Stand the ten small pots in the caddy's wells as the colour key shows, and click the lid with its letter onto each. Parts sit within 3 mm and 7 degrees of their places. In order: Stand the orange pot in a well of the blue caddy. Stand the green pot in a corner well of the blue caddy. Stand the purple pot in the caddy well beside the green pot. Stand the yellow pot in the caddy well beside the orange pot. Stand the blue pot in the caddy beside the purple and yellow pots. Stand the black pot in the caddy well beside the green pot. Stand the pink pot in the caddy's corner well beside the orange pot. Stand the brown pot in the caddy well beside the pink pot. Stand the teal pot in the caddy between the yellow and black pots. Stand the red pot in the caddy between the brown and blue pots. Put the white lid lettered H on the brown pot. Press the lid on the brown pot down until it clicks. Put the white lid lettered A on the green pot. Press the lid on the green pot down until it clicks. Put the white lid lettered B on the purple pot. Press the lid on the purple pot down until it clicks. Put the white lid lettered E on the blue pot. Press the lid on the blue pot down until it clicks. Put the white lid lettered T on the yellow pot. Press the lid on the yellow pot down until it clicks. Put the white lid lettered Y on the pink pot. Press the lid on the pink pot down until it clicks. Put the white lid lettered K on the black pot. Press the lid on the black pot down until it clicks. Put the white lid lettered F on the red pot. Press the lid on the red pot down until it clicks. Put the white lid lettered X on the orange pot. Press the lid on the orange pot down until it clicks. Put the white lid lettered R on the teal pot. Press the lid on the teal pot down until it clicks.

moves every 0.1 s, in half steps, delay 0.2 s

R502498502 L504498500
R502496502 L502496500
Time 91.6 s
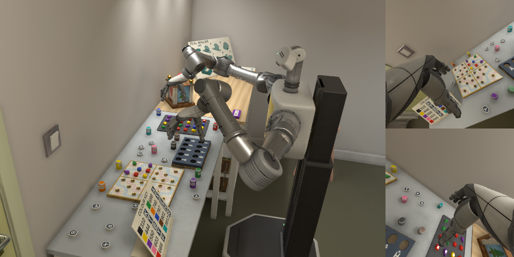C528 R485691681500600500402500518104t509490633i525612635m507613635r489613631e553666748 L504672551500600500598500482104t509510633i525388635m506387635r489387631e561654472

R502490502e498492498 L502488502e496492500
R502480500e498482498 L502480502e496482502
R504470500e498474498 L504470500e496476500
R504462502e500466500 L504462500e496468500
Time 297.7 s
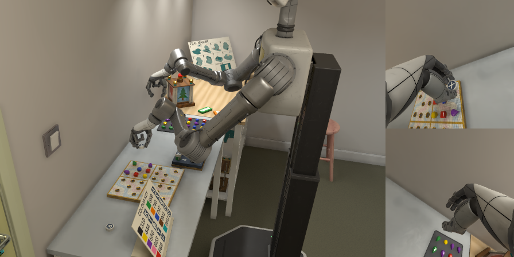C528 R462687686500600500402500518039t514523634i525578635m507578636r489544571e564672710 L452723617500600500600500507023t515469634i526429635m507431635r489453560e513675537

L586494538502538498500t499486496e505506488
L586494536500538498500t499486496i498509497e506504492
L586494536500536498500t499486496e506504498
L586494538500536500500t499485496e504504500
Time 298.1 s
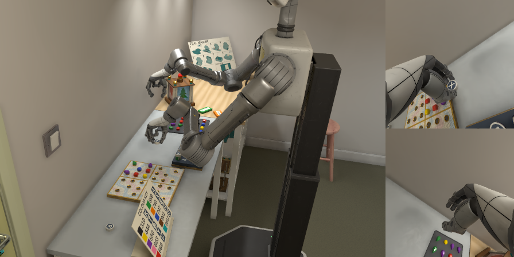C528 R462687686500600500402500518039t514523634i525578635m507578636r489544571e563672709 L470722627499600500598501480023t515469634i526429635m506431635r489453560e515678535

L586494538500536500500t499485496m500506498e502504504
L590492538502536498500t499485496e502502508
L594492542502534498500t499485496e507504516
L598494544500530498500t498485496e511508528
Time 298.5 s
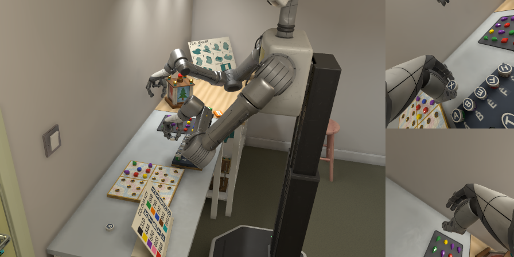C528 R462687686500600500402500518039t514523634i525578635m507578636r489544571e563672710 L488721635499600500589501454023t515470634i525430635m506431635r489453560e516679535

L598498544500522498500t498485496e518510535
L588504538500514498500t498485496
L573508531500508500500t498485496
L553508522t498485496
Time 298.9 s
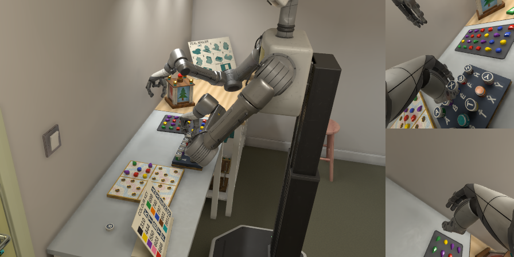C528 R462687686500600500402500518039t514523634i525578635m507578636r489544571e563672709 L506720644500600500579500438023t515470634i525430635m506431635r489453560e519681540

L533506513t498485496
L516506505t498485496i499508498
L508502502t498485496
Lt498485496
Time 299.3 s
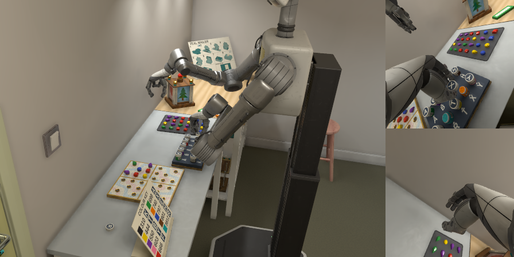C528 R462687686499600500402500518039t514523634i525578635m507578636r489544571e563671709 L519722650499600500577500436023t515470634i525430635m506431635r489453560e525683546

L502498498t498485496
Lt497490497i499506498m500503499
Lt497490497
Lt497490498
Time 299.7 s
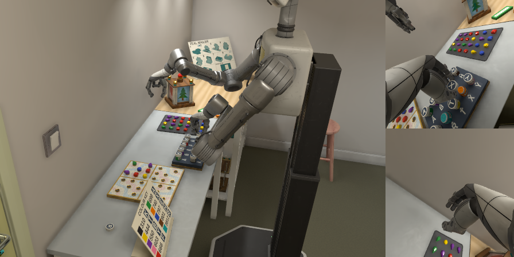C528 R462687686499600500402500518039t514523634i525578635m507578636r489544571e563671709 L519723650500600500577500436023t515470634i525429635m506431635r489453560e525684547

Lt497490498
Lt497490498
Lt497489497
Lt497489497
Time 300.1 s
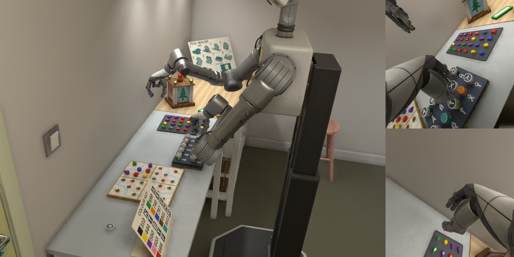C528 R462687686499600500402500518039t514523634i525578635m507578636r489544571e563671709 L519723650500600500577500436024t515470634i525430635m506431635r489453560e525684547

L502500496t497489497
Lt497489497
Lt496489497
Lt496489497m501504499
Lt496489497
L502500498t496489497
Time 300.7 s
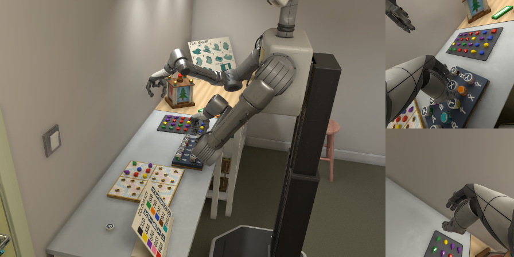C528 R462687686499600500402500518039t514523634i525578635m507578636r489544571e563671709 L519723650500600500577500436024t515470634i525429635m506431635r489453560e525684546

L502516500t496489497
L504534504t496489497e502502500
L504540504t496489497
L502536502502500500500t496490497
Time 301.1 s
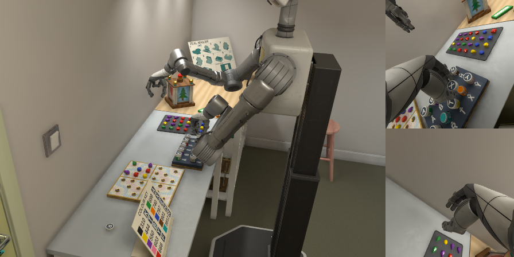C528 R462687686499600500402500518039t514523634i525578635m507578636r489544571e563671709 L519723650500600500577500436024t515470634i525429635m508431635r489453560e526684546

L502526498t496490497
L502518496t497492498i500504499m500503499
L502514496t499497500i500501500m500501500
L502510498t500500501i500499500m500499500
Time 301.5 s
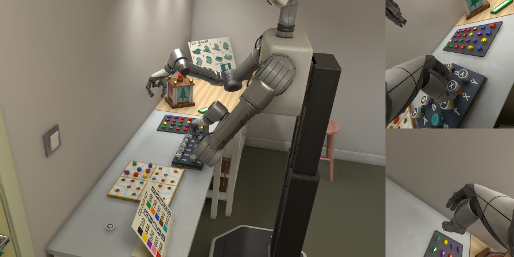C528 R462687686500600500402500518039t514523634i525578635m507578636r489544571e563672709 L520732651500600500576500436024t515470634i525430635m508431635r489453560e527685546

Lt500501500
Li500499500m500499500
L502500498t500501499i500499500m500499500
Lt500503500i500497500m500496500
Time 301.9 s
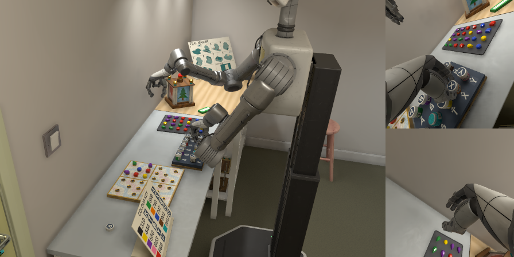C528 R462687686499600500402499518039t514523634i525578635m507578636r489544571e563672709 L520735651500600500576500436027t515472635i525428635m508430635r489453560e528686546

Lt499505500i500494500m500492500r500502503
L502494498r500503507
L502486498t500502500m499496500r500503507
L498478500r500501506
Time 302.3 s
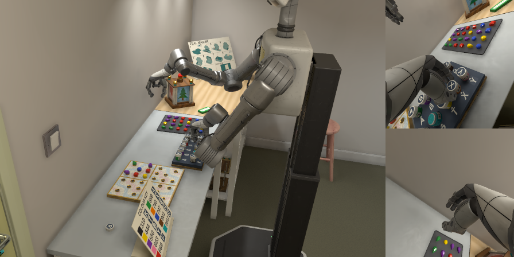C528 R462687686500600500402500518039t514523634i525578635m507578636r489544571e563672709 L520735651500600500576500436033t514475634i526425635m508425635r489454561e528686546

L496470504502502502500r500500504
L488474511504502504500r500500503
L481484517506500508500
L481496519506498508500e491492512
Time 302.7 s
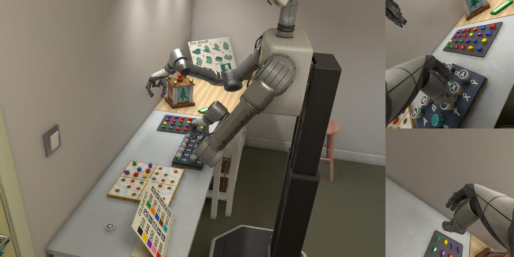C528 R462687686499600500402499518039t514523634i525578635m507578636r489544571e563672709 L519732651500600501576501435039t514477634i526422635m507421635r489456569e527685546

L485504515506500508500
L490512506
L498520500
L502522496
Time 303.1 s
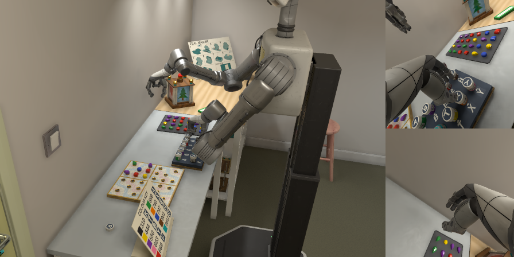C528 R462687686499600500402500518039t514523634i525578635m507578636r489544571e563672709 L515730655494600505576508435039t514477634i526422635m507421635r489456571e526684548

L502528494
L502528496
hold
Lt499503502
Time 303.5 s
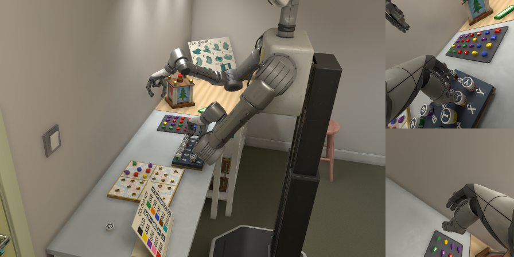C528 R462687686499600500402499518039t514523634i525578635m507578636r489544571e563671709 L515731655494600506576508435037t514475633i526422635m507421635r489456571e526684548

Lt499504502
Lt499504502
L500518496t499504502
L500504496t499505502
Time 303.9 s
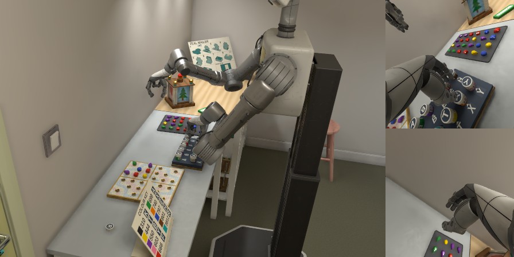C528 R462687686499600500402499518039t514523634i525578635m507578636r489544571e563671709 L515731655495600505575507435037t514475633i526422635m507421635r489456571e526684548

L500488498
L502472498t499505501e492496498
L502446496t500502500e482488501
L500422494t500498499e476482503
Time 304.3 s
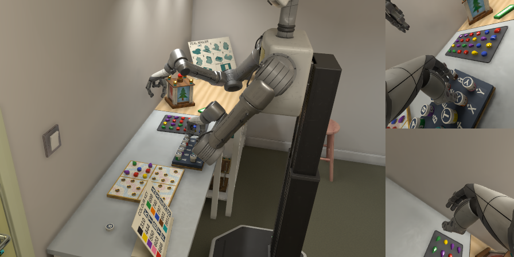C528 R462687686500600500402500518039t514523634i525578635m507578636r489544571e563672709 L514731656495600505576507435040t514478635i526422635m507421635r489456571e526684548

L483416481500504500500e466476492
L460424464498508500500e453470468
L440446447500510500500e447468444
L425472435500512500500e449466426
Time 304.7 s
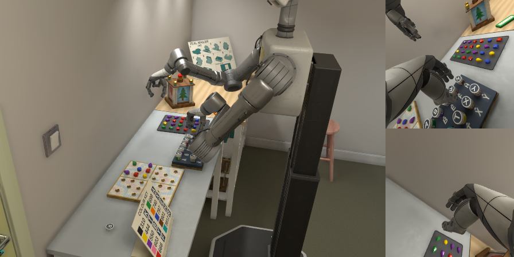C528 R462687686499600500402499518039t514523634i525578635m507578636r489544571e563672709 L513716654494600506575509434040t514478634i526422635m507421635r489456571e521681547

L419490428498514500500e452462416
L419498428498516500500e458458414
L419502430498516500500e462454416
L419504430498514498500e466450421
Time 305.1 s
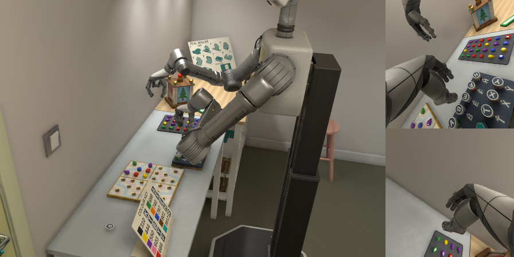C528 R461687686499600500402500518039t514523634i525578635m507578636r489544571e563672709 L497709641494600506569508428039t514477634i526422635m507421635r489456571e510674532

L419504428500514498500e471448423
L419502428500516500500
L421502425498516500500
L425502423498514500500
